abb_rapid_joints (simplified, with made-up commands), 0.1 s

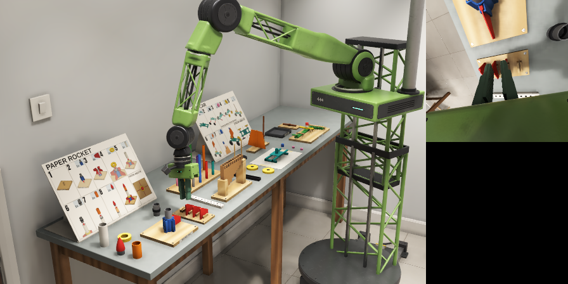R joints 7 65 99 43 17 110, 891 -55 81, 8 19 -98, 39 -91 -15, 16. Torso joints 878. Base. Camera 1743 1394 874, -53 -78 -32, -82 57 -3
MoveAbsJ [7.2,65.1,98.7,42.5,17.4,109.7], v10, fine, tool0;
g_MoveTo 16.0;
Set_torso [878.4];
Set_base [0.0,0.0,0.0];

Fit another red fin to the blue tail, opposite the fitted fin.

MoveAbsJ [6.3,64.6,99.0,26.0,15.9,126.4], v800, fine, tool0;
g_MoveTo 16.5;
Set_base [0.1,0.0,0.0];
